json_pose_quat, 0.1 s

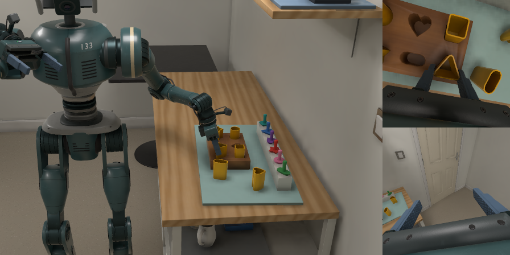R 446 -26 1347, 61 72 -32, 79 -57 23, 110. L 117 535 886, 2 32 -95, 100 -6 1, 46. Base. Camera 1718 244 1797, -89 10 -45, 10 99 2
{"right": {"position": [0.446, -0.026, 1.347], "rotation": [0.178, -0.689, -0.431, -0.555], "gripper": 0.110}, "left": {"position": [0.117, 0.535, 0.886], "rotation": [0.111, -0.717, -0.677, -0.122], "gripper": 0.046}, "base": [0.000, 0.000, 0.000]}

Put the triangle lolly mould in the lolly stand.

{"right": {"position": [0.447, -0.026, 1.347]}, "left": {"position": [0.117, 0.534, 0.879], "rotation": [0.111, -0.718, -0.677, -0.122], "gripper": 0.042}}
